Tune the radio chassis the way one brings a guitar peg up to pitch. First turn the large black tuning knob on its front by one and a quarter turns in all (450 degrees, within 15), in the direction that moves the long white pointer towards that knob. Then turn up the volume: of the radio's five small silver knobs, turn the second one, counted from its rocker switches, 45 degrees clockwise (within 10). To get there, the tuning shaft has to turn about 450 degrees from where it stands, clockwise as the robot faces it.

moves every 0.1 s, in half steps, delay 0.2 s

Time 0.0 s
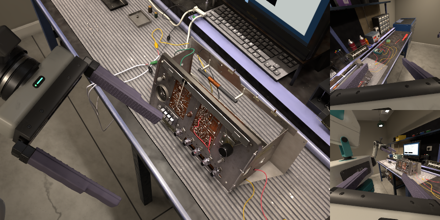C555 R490605182479507598594527518128e453654104 L492596300580550466462499408128e404627341

hold
R500494500 L500494500
R500482500e500482500 L500482500e500482500
R500466500e500464500 L500466500e500466500
R500454500e502454499 L500454500e503454501
R500450500e504454500 L500450500e503452503
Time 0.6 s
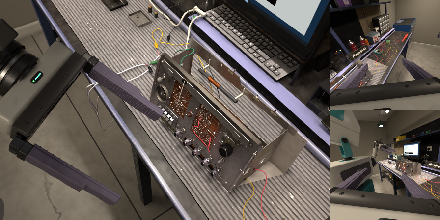C555 R490602182479507598594527518128e453653104 L492593300580550466462499408128e404625342

R500454500e503456501 L500454500e503454501
R500458500e500458500 L500458500e500460500
R500464500e497462499 L500464500e497464497
R500476500e494472500 L500476500e492474495
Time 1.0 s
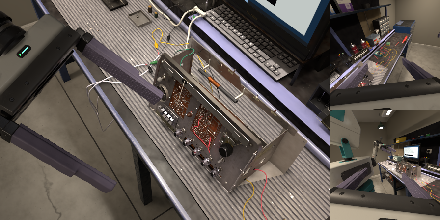C555 R490591182479507598594527518128e453643104 L492583300580550466462499408128e405615342

R500492500
hold
hold
hold
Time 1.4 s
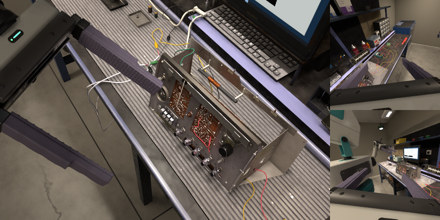C555 R490587182479507598595527518128e452637104 L492579300580550466462499408128e404609341

hold
L509502501489500504460
L522506501476498509460
L532510499462496514460
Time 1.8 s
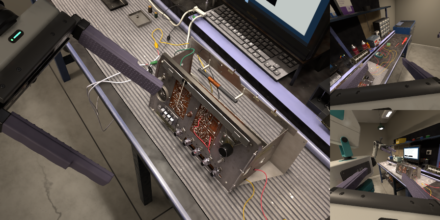C555 R490587182479507598594527518128e453637104 L492579300580550466462498408128e404610341

L540512500451494516460
L548514502443492519461
L553514506439490519500
L556516507436486517500e496512495
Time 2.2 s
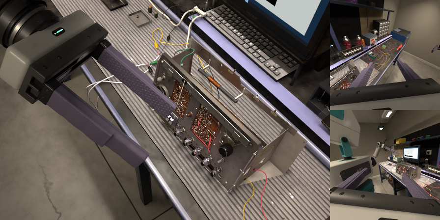C555 R490587182479507598594527518128e453637104 L500581300576545453467464413088e403609341

L554518508436482517500e491516493
L554520512436478517500e486512490
L552522515438476517500e481510490
L551524517440472516500e479506489
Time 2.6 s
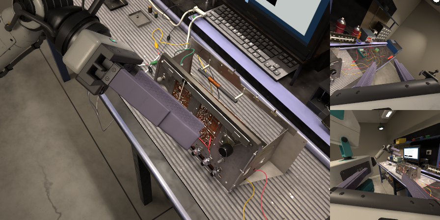C555 R490587182479507598594527518128e453637104 L512585302576530443484423438066e402611340

L550528520442468515500
L548530521442466515500
L547534523444464515500
L548540527446460516500
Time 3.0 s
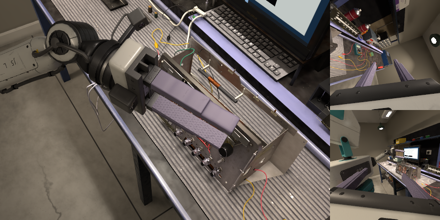C555 R490587182479507598594527518128e453637104 L524591306585514450504402479066e398612338

L550546526448458515500
L552550519451460512500
L552554515453460507500
L547570510454460496500
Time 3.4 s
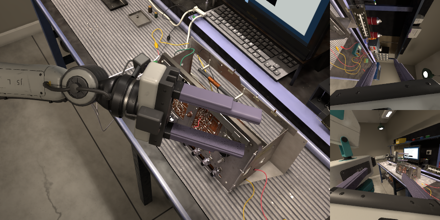C555 R490587182479507598594527518128e453637104 L535600311596508473515404523066e395600338

L539588507453460483500
L515590505456462478500
L485580501459464477500
L465574502460464479500
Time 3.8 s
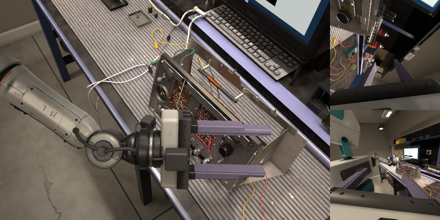C555 R490587182479507598594527518128e452637104 L544618313600497500497419559066e412589345

L457574516456462484500
L454576532450458491500
L459574545446456499500
L468566550445460506500
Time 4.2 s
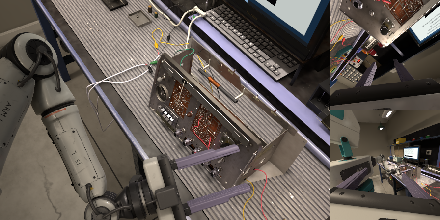C555 R490587182480507598594527518128e453637104 L536635314595488530469445577066e439598348

L479550553448466509500
L488534547455472510500
L494522536464482511500e464490511
L498510522474490510500e464488511
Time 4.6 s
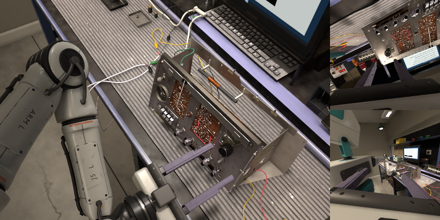C555 R490587182479507598594527518128e453637104 L530647325583509556448475582066e453600346

L497504510487496505500e479492506
L499502503e495498504
L501500502500500500500
hold
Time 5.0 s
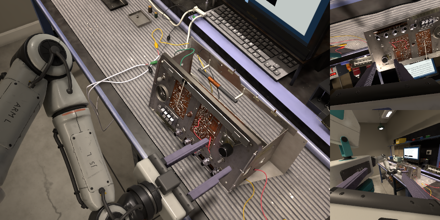C555 R490587182479507598594527518128e452637104 L529650329578522559443486581066e446598347

hold
hold
L509506507500500500475
L518514515
L522514520
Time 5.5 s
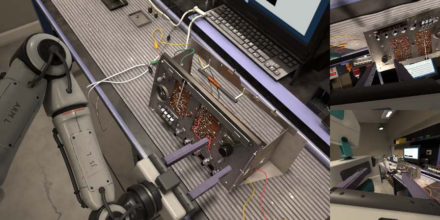C555 R490587182479507598594527518128e453637104 L529650329578522559443486581066e446598347

L524512519
L521508518
L518506513
hold
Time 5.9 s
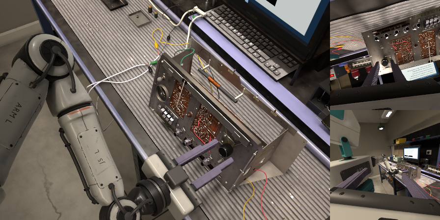C555 R490587182479507598594527518128e453637104 L534652333578522559443486581041e447598347

L503500501
hold
hold
hold
L500500500500500500460
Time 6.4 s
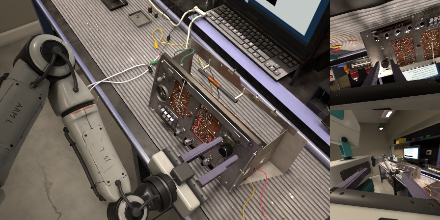C555 R490587182479507598594527518128e453637104 L536653334578522559443486581041e447598347

hold
hold
L500500500
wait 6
L500500500519506516500
L500500500542512533500
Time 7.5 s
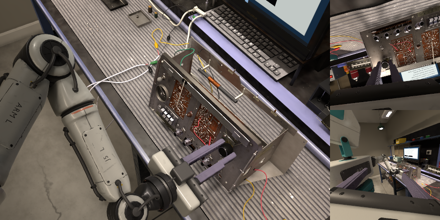C555 R490587182479507598594527518128e453637104 L536653335578522559443486581028e447598347

L500500500560518546500
L500500500571522555500
L500500500577522557500
L500500500577524559500
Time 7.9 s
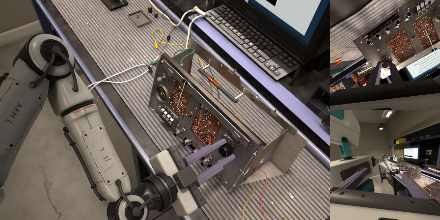C555 R490587182479507598594527518128e453637104 L536653335578523559456452576028e447598347

L500500500577524559500
L500500500579524558500
L500500500580524560500
L500500500579522558500
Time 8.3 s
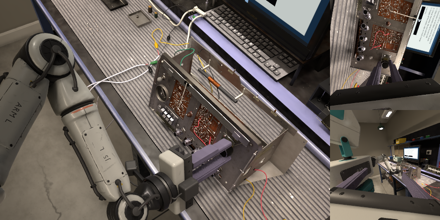C555 R490587182479507598594527518128e453637104 L536653335578523559500407536028e447597347

L500500500577524559500
L500500500577524559500
L498500501579524558500
L500500500579524558500
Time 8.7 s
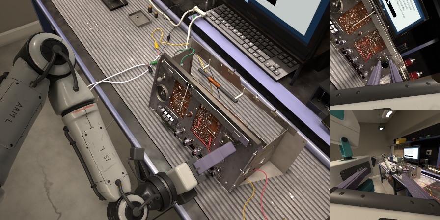C555 R490587182479507598594527518128e453637104 L536653335578523559544413476028e447597347

L500500500579524558500
L500500500579524558500
L500500500579524558500
L500500500579524558500
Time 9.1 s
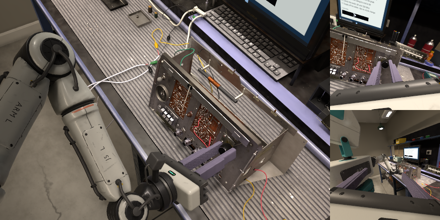C555 R490587182479507598594527518128e453637104 L536653335578523559563469429028e448597347

L500500500579524558500
L500500500577524557500
L500500500565520548500
L500500500550516537500
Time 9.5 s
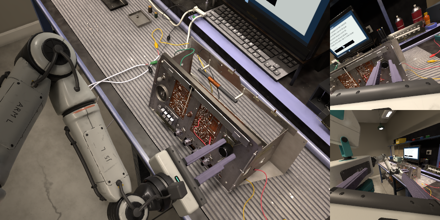C555 R490587182479507598594527518128e453637104 L536653335577523559547542422028e448597347

L500500500527510522500
hold
hold
L500500500500500500513
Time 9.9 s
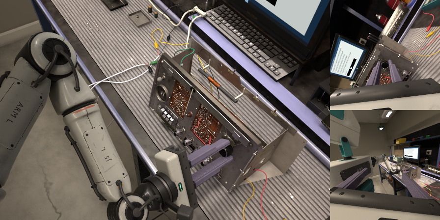C555 R490587182479507598594527518128e453637104 L536653335578523559522578442028e449597347

hold
hold
hold
hold
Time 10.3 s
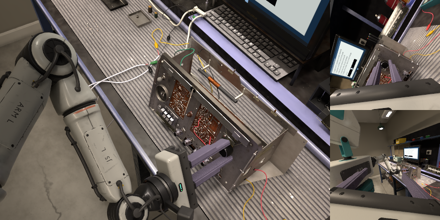C555 R490587182479507598594527518128e453637104 L536653335577522559521579442028e449597347

hold
hold
hold
L500500500479496484500
L500500500457488469500
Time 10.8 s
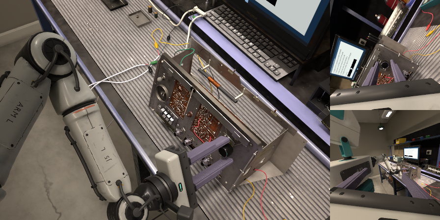C555 R490587182479507598594527518128e453637104 L536653335578523559521579442041e449597347

L498500501439482456500
L500500500429480445500
L500500500423478441500
L500500500423476441500
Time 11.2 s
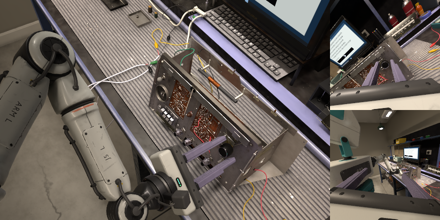C555 R490587182479507598594527518128e453637104 L536653335578523559545545423041e448596347

L500500500423476441500
L500502500421478442500
L500500500421478442500
L500500500421476442500
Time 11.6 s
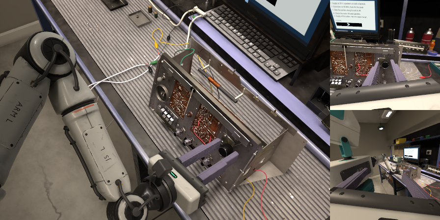C555 R490587182479507598594527518128e453637104 L536653335578523559563473427041e448596347

L500500500423476441500
L500500500423476441500
L500500500421476442500
L500500500420478440500
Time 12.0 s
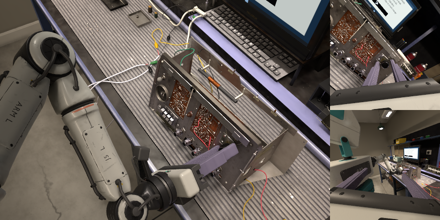C555 R490587182479507598594527518128e453637104 L536653335578523559546415472041e448596347

L500500500422478439500
L500500500423476441500
L500500500421476442500
L500500500421478442500
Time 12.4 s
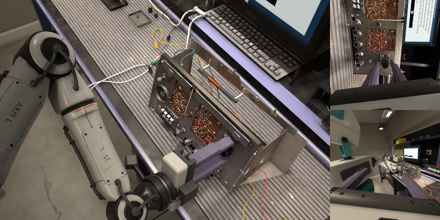C555 R490587182479507598594527518128e453637104 L536653335578522559502406533041e448596347

L500500500423478441500
L500500500423478443500
L500500500435480452500
L500500500450486463500
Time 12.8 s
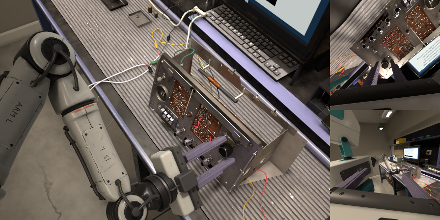C555 R490587182479507598594527518128e453637104 L536653335578523559458449575041e448596347

L500500500471492479500
hold
hold
hold
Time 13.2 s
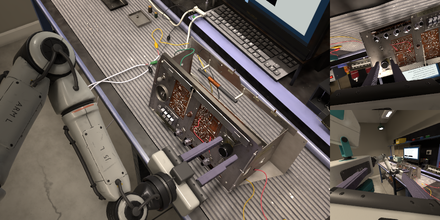C555 R490587182479507598594527518128e453637104 L536653335578523559443486581041e448596347

L500500500500500500460
hold
hold
hold
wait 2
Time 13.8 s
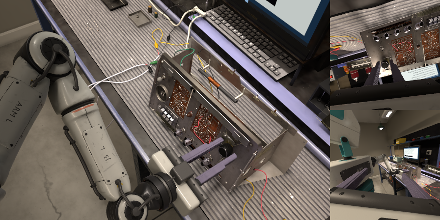C555 R490587182479507598594527518128e453637104 L536653334578523559443486581028e448596347

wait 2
L500500500521506516500
L500500500543512531500
L500500500559518544500
L500500500571522555500
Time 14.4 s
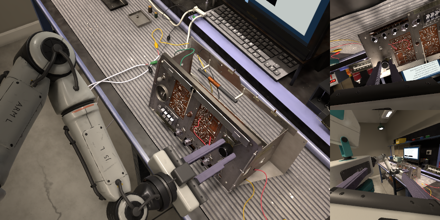C555 R490587182479507598594527518128e453637104 L536653334578523559447472580028e448596347

L500500500579522558500
L500500500579524558500
L500500500577524559500
L500500500579524558500
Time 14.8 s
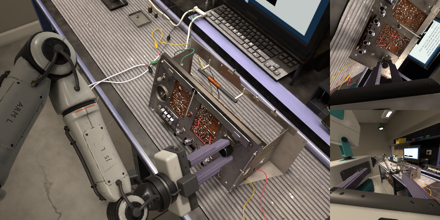C555 R490587182479507598594527518128e453637104 L536653335578523559482419555028e449596347

L500500500579524558500
L500500500577522559500
L500500500579524558500
L500500500579524558500
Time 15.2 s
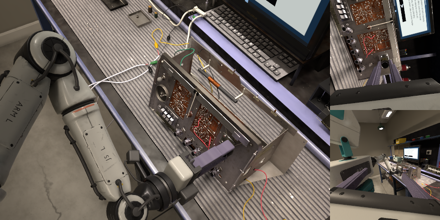C555 R490587182479507598594527518128e453637104 L536653335578523559529404499028e449596347

L500500500579524558500
L500500500579524558500
L500500500579524558500
L500500500577524559500
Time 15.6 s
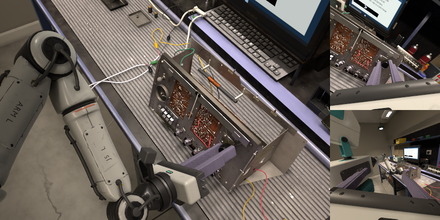C555 R490587182479507598594527518128e453637104 L536653335578523559560444443028e449596347

L500500500577524559500
L500500500579524558500
L500500500579524558500
L500500500575524558500
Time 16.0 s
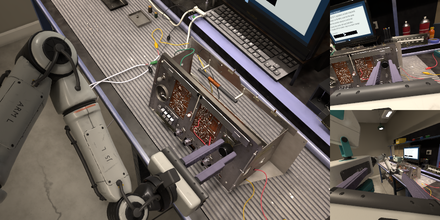C555 R490587182479507598594527518128e453637104 L536653334577523559557515419028e449596347

L500500500565520548500
L500500500550516537500
L500500500527510522500
hold
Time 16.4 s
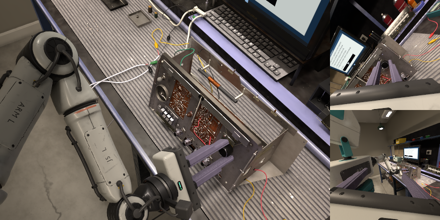C555 R490587182479507598594527518128e453637104 L536653334577522559528572437028e450596346

hold
L500500500500502500513
hold
hold
L500500500498500501500
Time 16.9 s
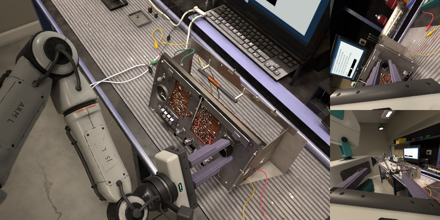C555 R490587182479507598594527518128e453637104 L536653334578522559521579442028e449596346

hold
L500500500
hold
hold
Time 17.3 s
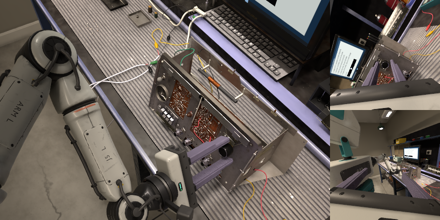C555 R490587182479507598594527518128e453637104 L536653335578523559521578442041e449595347

L486496490485496488500
L472492483470492477500
L460492485453486464500
L452496497438482455500e478490504
L446506520429478452500e455476506
